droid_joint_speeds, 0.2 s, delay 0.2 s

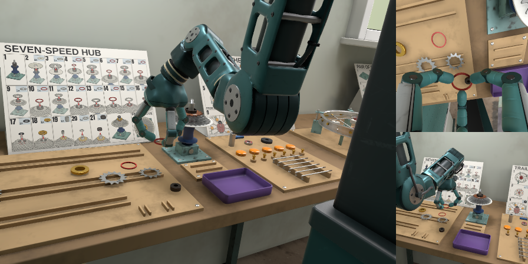R joints 13 5 105 34 -88 125, 441 -19 91, 0 0 -100, -67 -74 0, 35, tips 0 -26 136, 22 13 136, -22 13 136. Torso joints 776. Base. Camera -198 317 367, 79 -53 -32, -52 -84 11

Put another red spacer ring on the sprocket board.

[-0.26, -0.23, -0.24, 0.08, 0.34, -0.33, 0.86, 0.000, 0.000, 0.000, 0.000, 0.000, 0.000, 0.000, 0.000, 0.000, 0.000, 0.000, 0.000, 0.00]
